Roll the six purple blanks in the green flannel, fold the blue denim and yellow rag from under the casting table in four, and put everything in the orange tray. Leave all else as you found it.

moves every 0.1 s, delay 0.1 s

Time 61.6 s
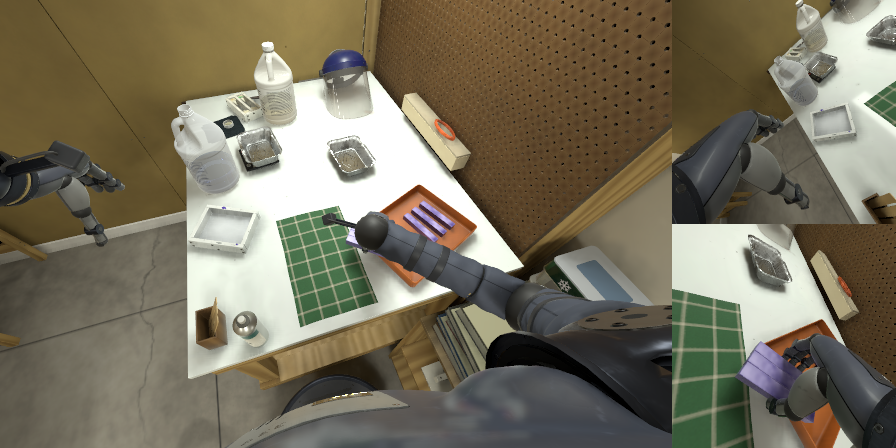C555 R522666350500600500529500596054t515512624i521582625m504581625r487581621l472578609e586619286 L405592319500600500526500403096t515512623i521394624m504394625r488393622l472396602e373587239 E485555

R481501494500489500500
R482501494500489500500
R482500493500489500500
R482501493500489500500
R482501494500489500500e497498505
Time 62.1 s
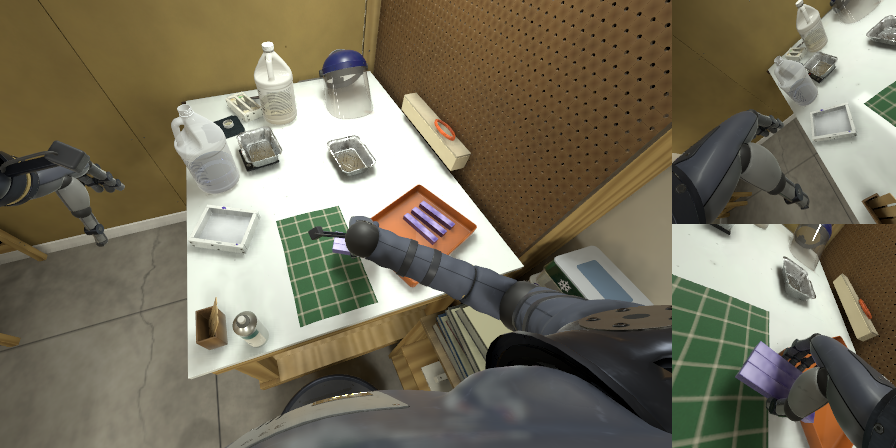C555 R512666347500600500508500600054t515512624i521582625m504581625r487581621l472578609e584620287 L405592319500600500526500403096t515512623i521394624m504394625r488393622l472396602e373587238 E485555

R483502494500489500500e498498506
R484502495500490501500
R484502495500490501500
R485502495500489500500
R486502495500489500500
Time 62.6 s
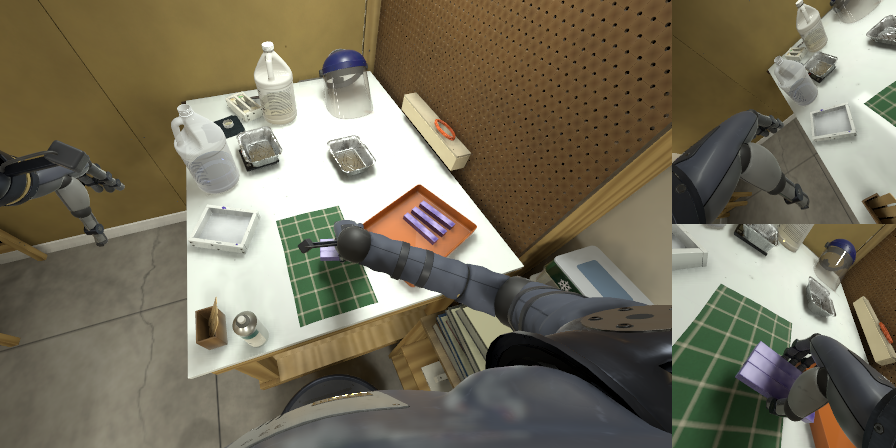C555 R503668344499600500488500599054t515512624i521582625m504581625r487581621l472578609e582619289 L405592319500600500526500403096t515512623i521394624m504394625r488393622l472396602e373587238 E485555

R486503495500489500500
R484509494500490500500
R483515494500491500500r501497500
R486518495500493500500
R489518496500494500500
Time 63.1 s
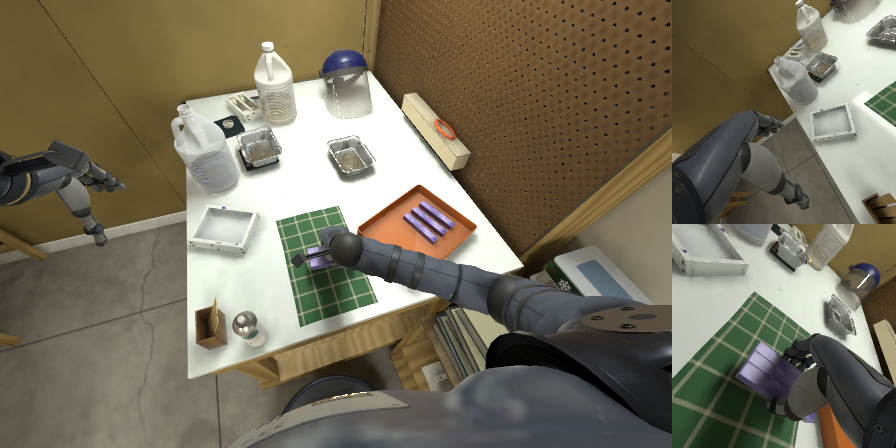C555 R495673341500600500470500595054t515512624i521582625m504581625r487581621l472578609e579620290 L405592319500600500526500403096t515512623i521394624m504394625r488393622l472396602e373587238 E485555

R492515497500496501500
R495510498500497501500
R498505499
hold
hold
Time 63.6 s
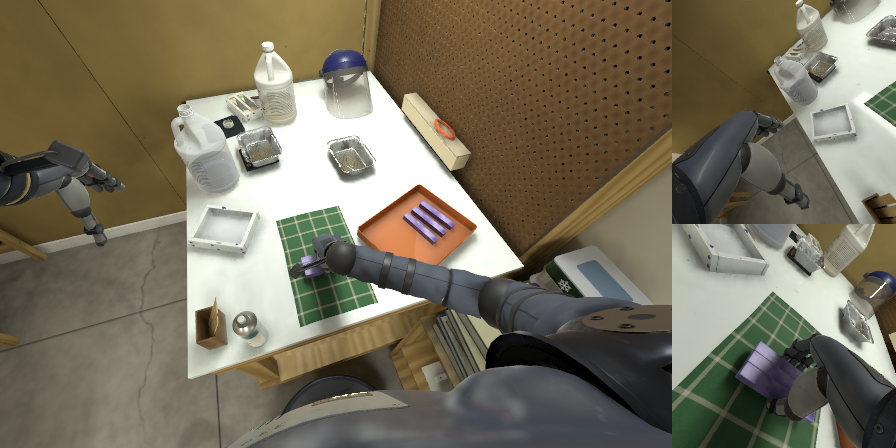C555 R492679340499600500465500594054t515512624i521582625m504581625r488581621l472578609e577621289 L405592319500600500526500403096t515512623i521394624m504394625r488393622l472396602e373587238 E485555

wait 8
Rr500496500
hold
hold
hold
Rr500496499
hold
hold
hold
